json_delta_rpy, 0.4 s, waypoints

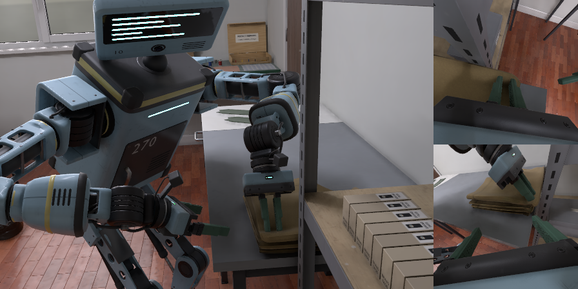R 459 -200 89, 34 83 -44, 93 -38 0, 109. L 582 -126 72, 37 -43 -82, -76 -65 0, 15. Base. Camera 994 -859 570, -57 75 -34, 81 59 -5

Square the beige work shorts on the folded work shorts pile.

{"right": {"position": {"x": 0.4, "y": 0.0, "z": 0.0}}, "left": {"position": {"x": -4.5, "y": 13.3, "z": 35.1}, "rotation": {"roll": 0.2, "pitch": 0.5, "yaw": 0.0}, "grip": 0.28}, "base": {"forward": -0.2, "left": 0.0, "turn_left": 0.0}}
